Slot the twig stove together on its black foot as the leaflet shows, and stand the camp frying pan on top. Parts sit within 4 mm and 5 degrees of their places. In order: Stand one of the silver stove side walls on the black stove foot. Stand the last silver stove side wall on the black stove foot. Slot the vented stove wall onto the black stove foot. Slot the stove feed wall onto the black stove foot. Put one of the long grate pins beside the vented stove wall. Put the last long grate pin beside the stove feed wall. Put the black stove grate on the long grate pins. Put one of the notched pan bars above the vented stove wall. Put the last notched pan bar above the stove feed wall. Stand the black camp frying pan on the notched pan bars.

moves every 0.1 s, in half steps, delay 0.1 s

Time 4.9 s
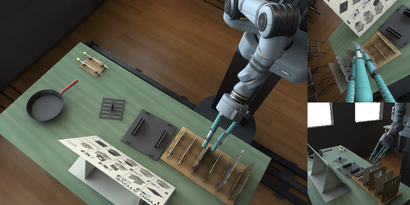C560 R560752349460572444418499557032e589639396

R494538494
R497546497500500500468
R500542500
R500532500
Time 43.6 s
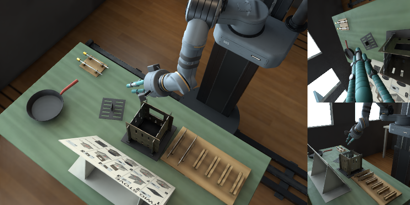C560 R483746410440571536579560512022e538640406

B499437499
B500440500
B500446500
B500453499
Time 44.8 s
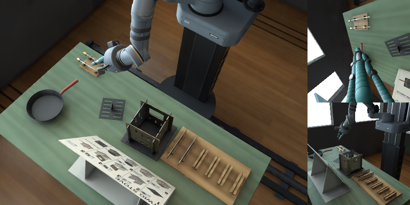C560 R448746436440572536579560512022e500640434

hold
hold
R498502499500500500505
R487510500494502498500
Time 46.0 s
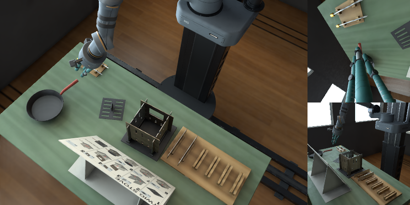C560 R424765441457589515588545485027e478647450

R443538547466506488500
R455530550468504489500
R465522551472504490500
R470518553474504491500
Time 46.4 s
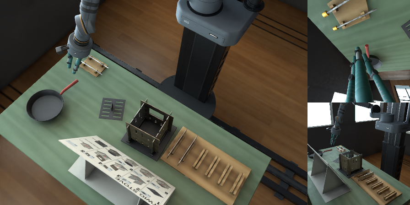C560 R413773451467594495591531472027e465651467

R475516557474504491500
R483516564472504490500
R494512576471506487500
R504508589469506487500
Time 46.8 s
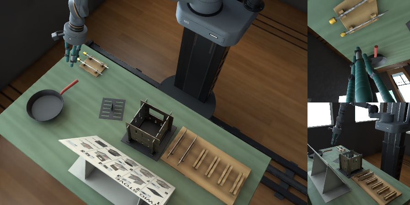C560 R409777464474594477592517464027e454653483

R516504597467508486500
R526500599467508486500
R536494596469508487500
R542492589470508489500
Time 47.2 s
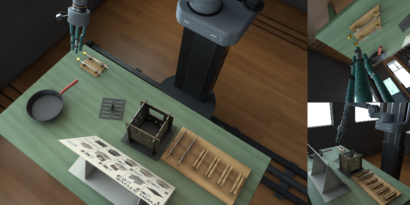C560 R413777485482588456590497457027e453659509

R538508571476506491500
R528530546481504493500
R512536513
R499530491
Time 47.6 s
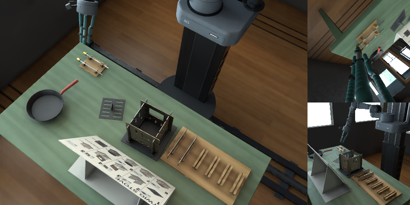C560 R420780498485580442588484455027e457667530

R496520488
R498512493500502500500
hold
hold
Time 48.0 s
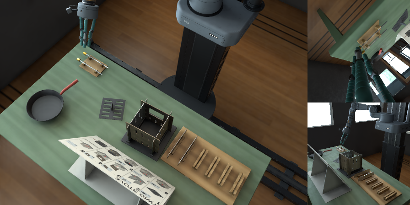C560 R420784496485580442587483454027e456672530

R498500499
hold
hold
R498508493501500498500
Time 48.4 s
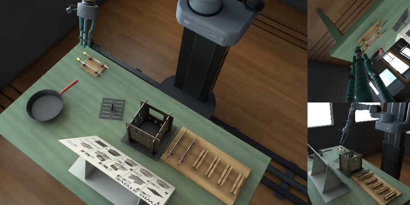C560 R419784496485580442587483454027e456672530

R496518488
R493524483501500498500
R492526480
R492528480
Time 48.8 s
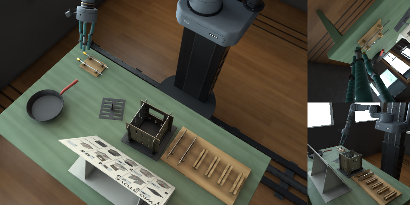C560 R419788493486581442587482454027e455675528

R493526483500502500500
R496516488
R499506496500500500473
R500502500
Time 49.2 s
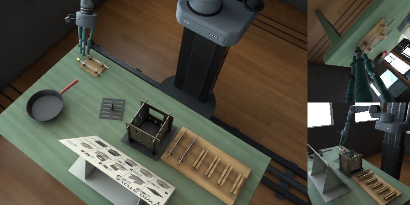C560 R417793490486580442587482454027e454680525

hold
hold
hold
hold
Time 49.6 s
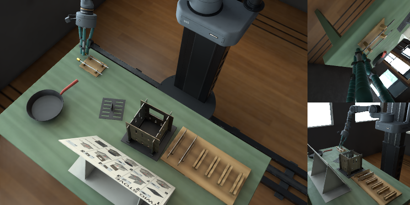C560 R418793490486580442587482454017e454681525

hold
hold
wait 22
R501482498
R503464491
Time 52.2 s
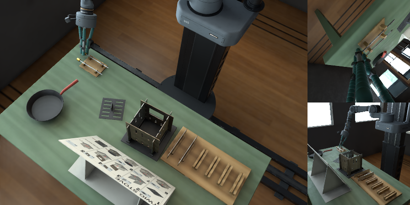C560 R418792490486580442587482454017e454681525

R510452467501500498500
R519450441503498497500
R528468416503496497500
R531490401503496497500
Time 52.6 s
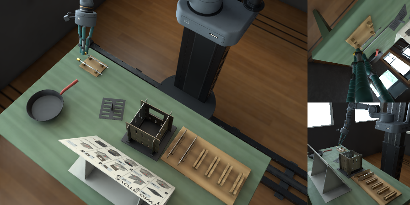C560 R420782481486582444587483454017e453669519

R533500397504496495500
R534502398504496495500
R534502398505496498500
R534502398505498498500
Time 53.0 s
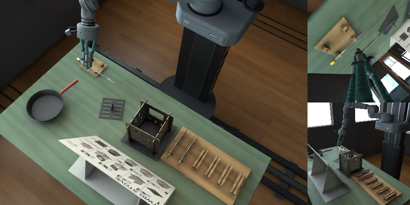C560 R428782458490584446588481455017e450663500

R533502397504498495500
R533502397504496495500
R533502397505496498500
R534502398505498498500e522496404
